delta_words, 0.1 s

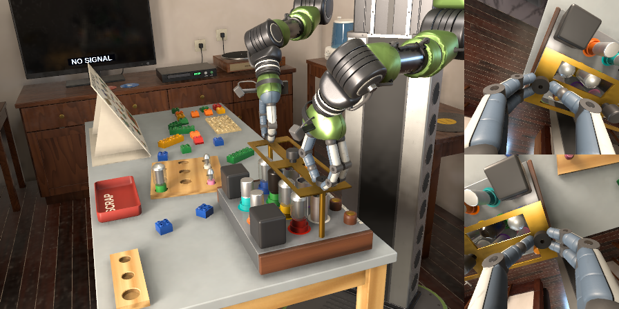R 73 389 1079, 0 100 1, -6 -1 100, 19, tips 0 -19 145, 12 17 146, -12 17 146. L 154 387 804, 0 100 0, -57 0 82, 19, tips 0 19 145, 12 -17 146, -12 -17 146. Base. Camera 570, -2 38 93, 100 6 0

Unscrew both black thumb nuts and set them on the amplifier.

R right 1 up 2 near 1 tipnear 1 ccw 35 close 16t500511495i500493498m500494498 L left 1 up 2 ccw 27 close 16t500483493i500512496m500510496 B500500500
